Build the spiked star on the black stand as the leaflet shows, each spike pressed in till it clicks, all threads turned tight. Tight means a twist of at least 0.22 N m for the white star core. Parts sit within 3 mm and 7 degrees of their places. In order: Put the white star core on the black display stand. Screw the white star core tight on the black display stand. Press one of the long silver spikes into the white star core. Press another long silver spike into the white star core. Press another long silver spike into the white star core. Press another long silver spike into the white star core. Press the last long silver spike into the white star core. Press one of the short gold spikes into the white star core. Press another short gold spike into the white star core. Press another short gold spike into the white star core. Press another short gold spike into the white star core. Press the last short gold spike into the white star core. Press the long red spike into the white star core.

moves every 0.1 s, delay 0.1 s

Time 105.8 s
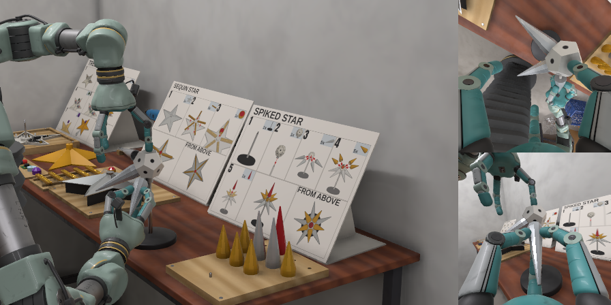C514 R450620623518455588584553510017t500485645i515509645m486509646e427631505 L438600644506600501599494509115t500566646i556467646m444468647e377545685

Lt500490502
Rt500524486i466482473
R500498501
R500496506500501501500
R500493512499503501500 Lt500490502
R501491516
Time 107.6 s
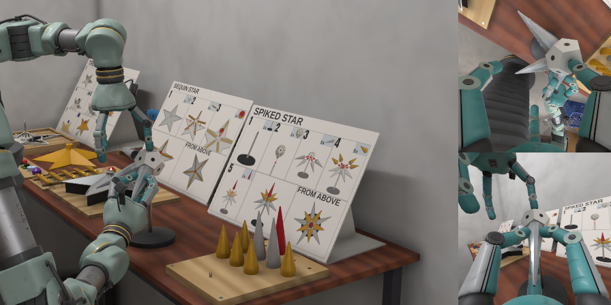C514 R451616633521456588584554507017t500484645i515508645m486508645e426634513 L438600644507600501599493512115t500568647i556467646m444468647e377545685

Lt500484501
R502496505 L495513496
R501498501 L495513498t500484501
R500500497 L495513499t500484501
R500501494 L496512500t500484501
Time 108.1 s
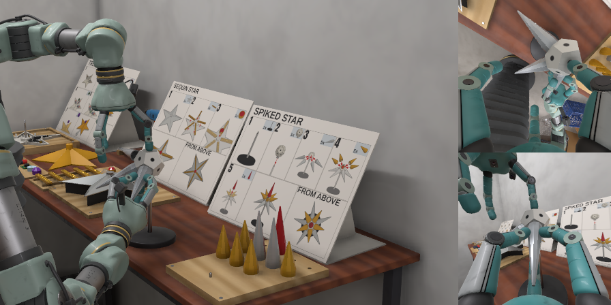C514 R451616632521456588584554507017t500484645i515508645m485508645e426634513 L438600644507600501599493511114t500566646i556467646m444468647e377545685

R500501495
Lt500486502
R500500496 L495512501
Lt500487502
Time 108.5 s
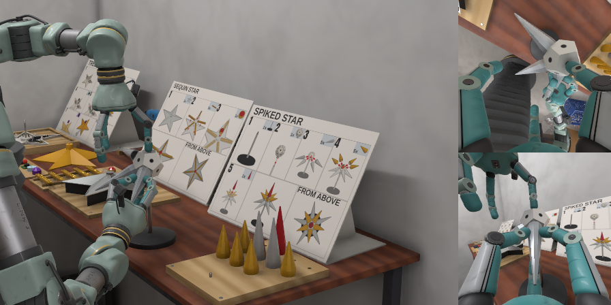C514 R451616632520456587584554507017t500484645i515508645m485508645e426634512 L438600644507600500599493508113t500564646i556467646m444468647e378545685

hold
Lt500487502
Rt500520489i475486483m526485482 Lt500488502
Rt500507497i491495496m510494495
Rt500499500i501500500m499500500
Rt500498500i502501500m499501500
Rt500497499i502502499m498501499
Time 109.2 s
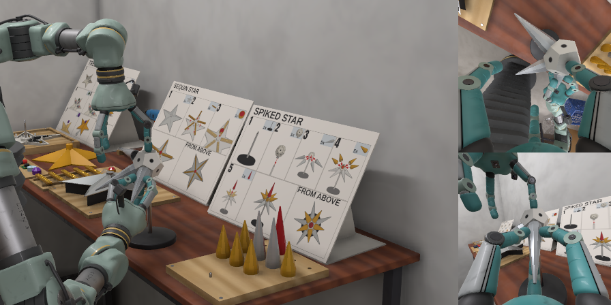C514 R451617631521456587584554507020t500483646i516508646m484508646e426634511 L438600644507600500599493508113t500564647i556467646m444468647e378544685

Rt500497499i503502500m498502499 Lt500489501
Rt500493501i506504501m494504500
Rt500493501i506504501m494505500
Rm496503500
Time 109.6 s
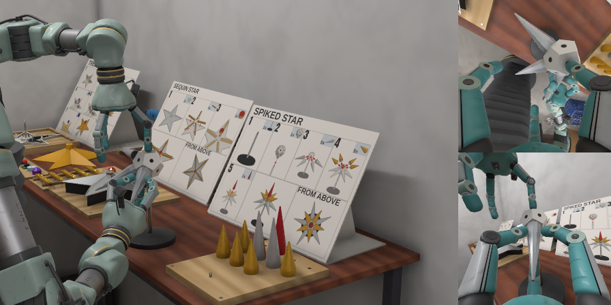C514 R451617630521456587584554507029t500478645i519511645m480511646e426634511 L438600644507600501599493508113t500564647i556467646m444468647e378545685

Ri503502501
R499500499 Lt500490501
R496505489t500499500e494499491 Lt500490502
R493512476 L495510501
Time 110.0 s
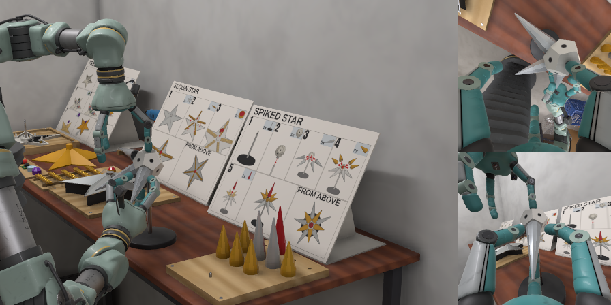C514 R451617630521456587584554507039t500473646i524514647m476514646e426634511 L438600644507600501599493508113t500564646i556467646m444468647e378545685

R490519462m500500501 L495501501t500491502
R491521454499501500500 L497491500499497508500
R504512455490501501500 L505487499499481507500t500490501
R519499461481502501500 L513485497499463505500
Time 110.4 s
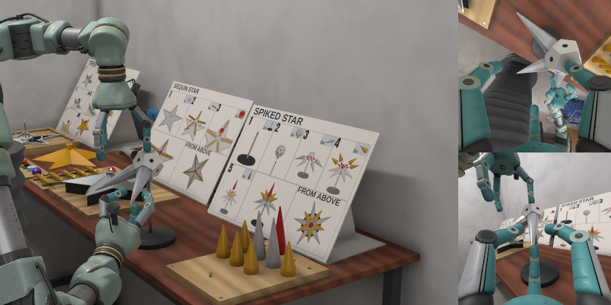C514 R449623618521457588584555506040t500472646i524514647m476514647e423631502 L438599644503600500599497510110t500559648i556467646m444468647e378543684

R533486470472502500500 L520488495500449502500t500503499e519504481
R540480478468502500500 L523493494500443501500t500508499e520509480
R543476483466501500500 L524498494500441500500t500508499
R544474485466500500500 L525499496500440500500t500505499
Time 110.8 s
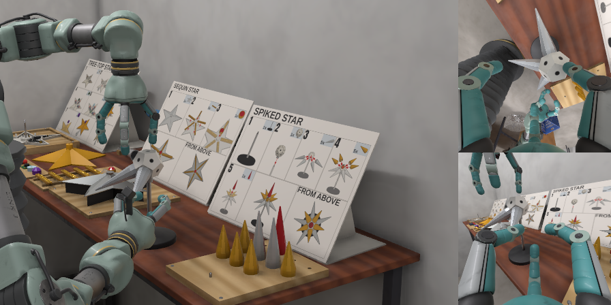C514 R460620609523486596583554488040t500472646i524514647m476514647e427619486 L445596643500600500579500561111t500561647i556467646m444468647e383543679

R546474485465499501500 L522504497500445500500
R548475485463499501500 L517513497500456500500
R548477486463499501500 L510522497500471500500t500501500
R544481488465498501500 L504527498
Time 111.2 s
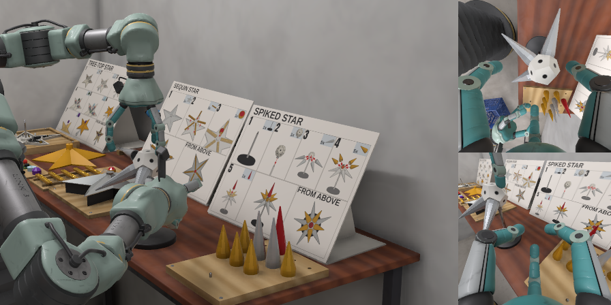C514 R476614604522525594584545469040t500472646i524514647m476514647e439607482 L452598641500600500531500595113t500564647i556467646m444468647e389547673

R540485490468498501500e558435514 L501528500
R537490492470497501500 L499524500
R534493494471497501500 L498520500
R533496495471496502500 L498514500
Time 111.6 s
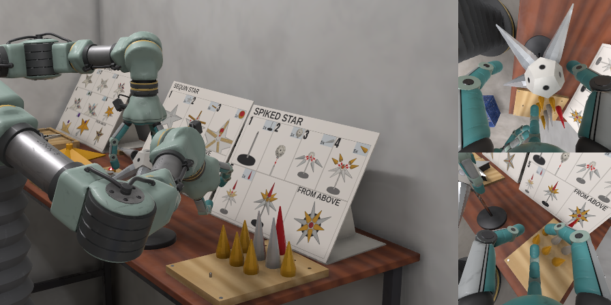C514 R490610601519557580585531457040t500472646i524514647m476514647e459585485 L453608641499600500523500597114t500565647i556467646m444468647e390554672

R533499497471495502500 L498509500
R534501499470495503500
R536503502467494504500
R538504503465493505500
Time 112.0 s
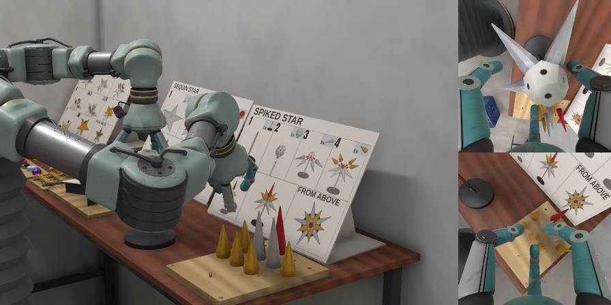C514 R502612599514581557587518453040t500472646i524514647m476514647e470579498 L453611641500600500523500597114t500565647i556467646m444468647e390557672

R540505503463492506500 L498499500
R541506503463491506500
R536507502467492506500
R529508501473494504500
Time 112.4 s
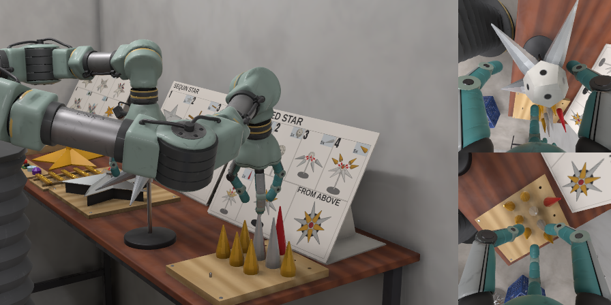C514 R515616600504598520590505457040t500472646i524514647m476514647e480572522 L453611641500600500523500597114t500565647i556467646m444468647e390557672

R518507500483497503500
R508504499491498501500
hold
hold
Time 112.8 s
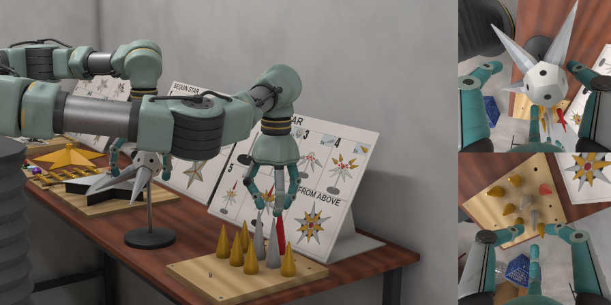C514 R522618599500600501592501461040t500472646i524514647m476514647e483565539 L453611641500600500523500597114t500565647i556467646m444468647e390557672

hold
hold
hold
hold
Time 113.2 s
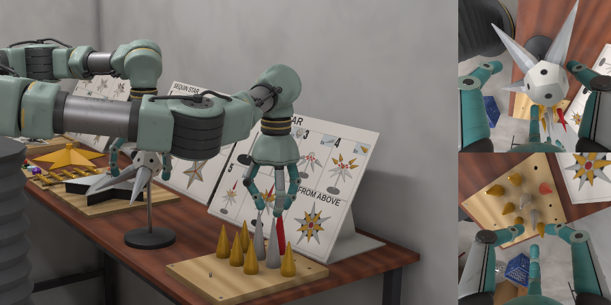C514 R522618599500600500592500461040t500472646i524514647m476514647e483565540 L453611641500600500523500597114t500565647i556467646m444468647e390557672

R497498500
hold
hold
hold
R498509500 Lt500498500i498502500m502501500
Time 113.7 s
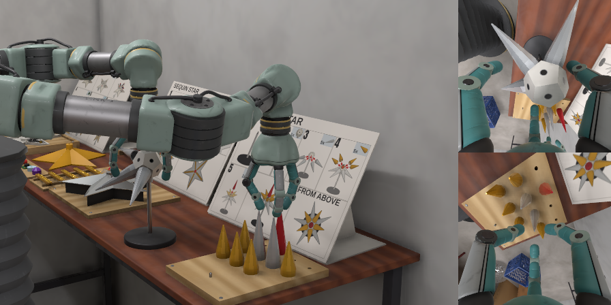C514 R521618599500600500592500461040t500472646i524514647m476514647e483565539 L453611641500600500523500597114t500565647i556467646m444468647e390557672

R498522499 L498499501500500499500t500494500i495503500m504503500
R498536499500501500500 Lt500495500i495503500m504503500
R498542499 Li495503500m505503500
R498543500 Lt500498500i495503500m505502500
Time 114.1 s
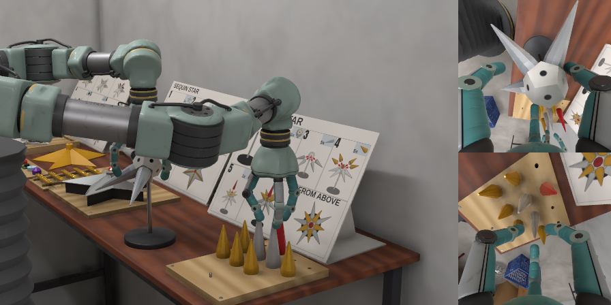C514 R521626599500600500592500461040t500472646i524514647m476514647e482568539 L453611642500600500523500597104t500560647i552470646m448470646e389557672

R498539500500500499500 Li495503500m505502500
R498531500e495522508 Lt500497500i495503500m505503500
R498521500 Lt500496500i495503500m504503500
R498511500 Lt500501500i495503500m504503500
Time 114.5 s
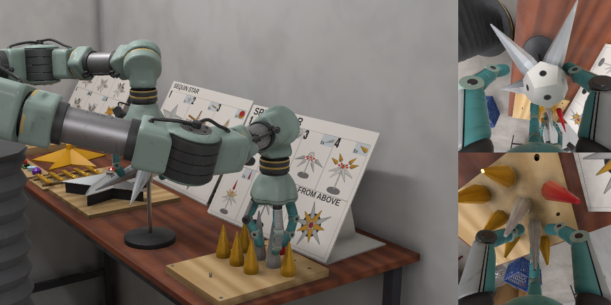C514 R521639599500600500592500460040t500472646i524514647m476514647e481576540 L453611642500600500523500597094t500559646i546473646m454473646e389557673

Li495503500m505503500
Li495503500
L498499499i496503500m504502500
Li496503500m504502500
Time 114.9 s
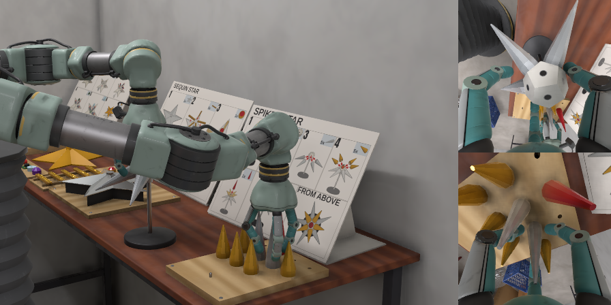C514 R521641599501600500592500460040t500472646i524514647m476514647e480578541 L453611641500600500523500597087t500560646i540477646m459476646e389557673

Li496502500m504502500
Ri499500500m502499500 Li496502500m504502500
Rt500504501i496498500m505497500 Li496502500m504502500
Li496502500m504502500
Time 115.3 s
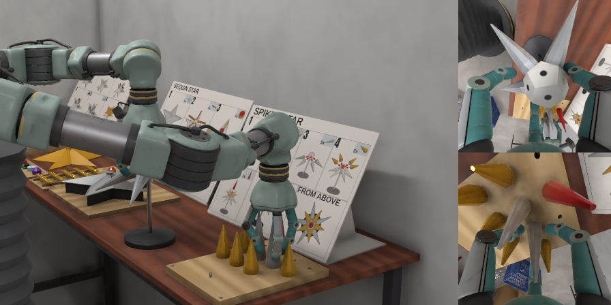C514 R521641599501600500592500460039t500472646i524514647m477513647e480578541 L453611641500600500523500597080t500560646i536479646m463479646e389557672

Rt500505500i496497500m505497500 Li496502500m504503500
Rt500506500i496497500m505497500 Li496502500m504503500
Rt500506500i496497500m505497500 Li496502500m504503500
Rt500505500i495498500m505497500 Li496502500m504502500
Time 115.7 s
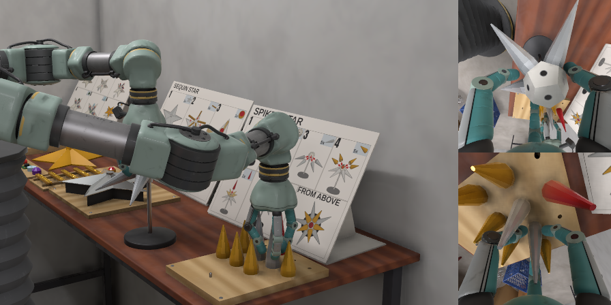C514 R521641599501600500592500460025t500479647i519510647m483510647e480578541 L453611641500600500523500597073t500560646i531482646m467482647e389557672

Rt500506500i495498500 Li497502500m504502500
Rt500504498i495497498m506496497 Li497502500m504502500
Rt500510494i487492492m515492491 Li497502500m504502500
Rt500515492i481489488m521488487 Li497502500m504502500
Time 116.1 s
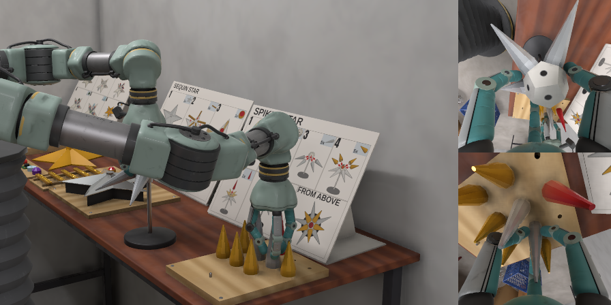C514 R521641599501600500592500460020t500482647i517509647m485509648e480578541 L453611641500600500523500597067t500560646i527484646m472484647e389557672

Rt500512494i484492491m516491490 Li497502500m504502500
Ri485492492 Li497502500m504502500
R498495500 Li497502500m504502500
R498489500m516492491 Li497502500m504502500
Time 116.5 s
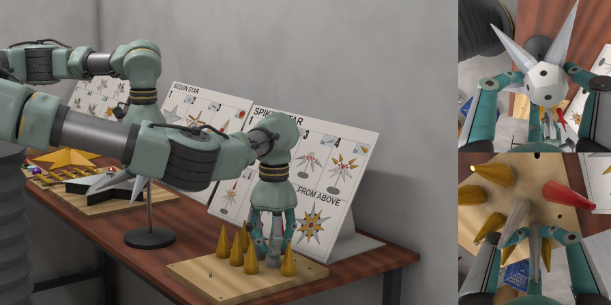C514 R521641599501600500592500460019t500483646i516509646m485508646e480578541 L453611641500600500523500597060t500560646i524486646m477487647e389557672

R499473500 Li497502500m504503500
R499454500 Lt500492500i497502499m504503498
R498436500 Lt500484500i489506495m512507494
R498426499 Lt500478498i481511490m519511489
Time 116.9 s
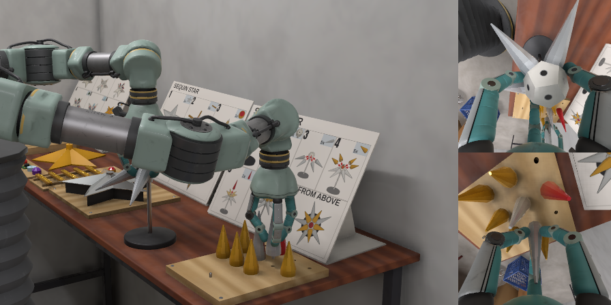C514 R521632599501600500592499460019t500483646i516509646m485508646e481574540 L453611641500600500523500597057t500559646i522487646m479488647e389557672

R497428499 L498497500t500478498i479513489m521513488
R498438499 L498496499m520513489
R497456499 L498494499
L498492499
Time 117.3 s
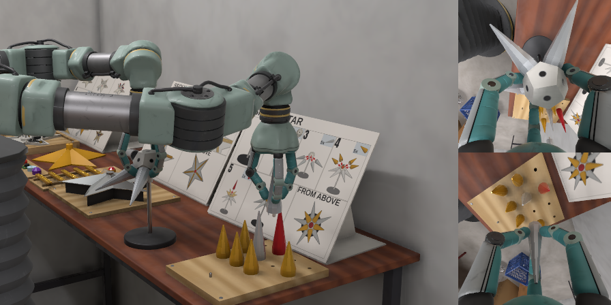C514 R521610599501600500592499461019t500483646i516509646m485508646e483561539 L453611642500600500523500597054t500556646i521487646m480487646e389557672

L498490499
R498496500i484492492 L498489499
L497488499500506499500
L496490501501517499500
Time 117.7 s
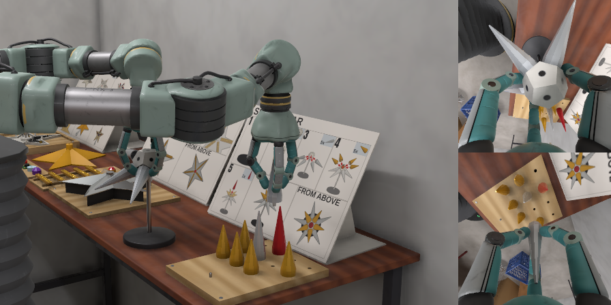C514 R521606599500600500592500460019t500483646i516509646m485508646e484557539 L453610641500600499523500597054t500556646i521486646m480487646e389557672

L494492502501530499500
L493490503501540500500
L493491503501546500500
L494492504501549500500e498491502
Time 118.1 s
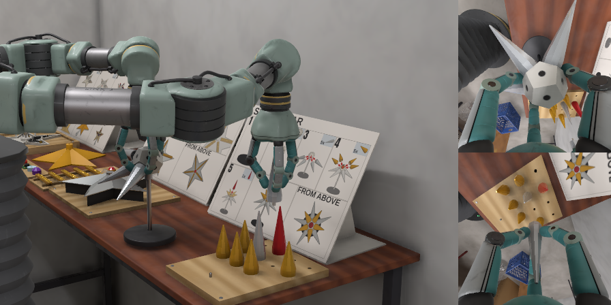C514 R521606599500600500592500460019t500483646i516509646m485508646e484557539 L452609642500600500554500584054t500556646i521486646m480487646e388554674

L494495505501549499500e498495503
Re500505506 L495496506501549499500e497494504
L496495506501546499500e498491502
L497495505501542499500e500490500
